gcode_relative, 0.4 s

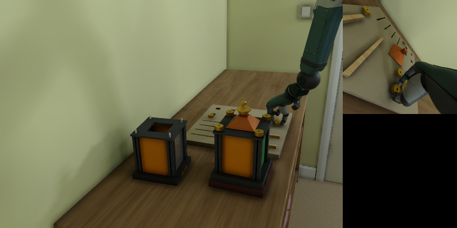R 122 -492 817, -23 -12 -97, 44 -90 1, 9, tips 15 29 124, 15 61 125, 6 44 71. Base. Camera 910 433 1353, -32 -87 -38, -93 37 -6

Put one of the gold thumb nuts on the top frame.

G91 G1 X-0.1 Y-0.1 Z3.2 A0.0 B0.0 C0.0 S0.0
M100 (middle) 0.1 0.2 -3.3
